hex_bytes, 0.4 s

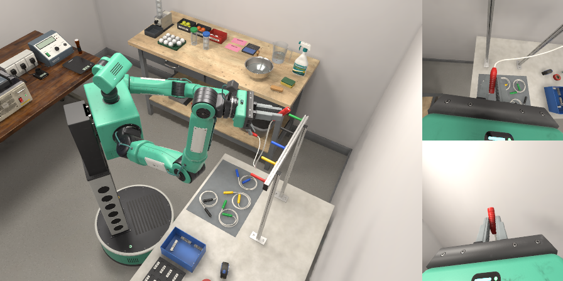R 207 651 674, 99 8 -11, -11 0 -99, 14. L 251 1278 1185, 52 75 -40, -61 0 -79, 14. Camera 1723, 2 75 66, 100 -3 0

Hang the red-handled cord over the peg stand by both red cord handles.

7D1A21B2580E80881AFFF93281694B82B9107BFFFF
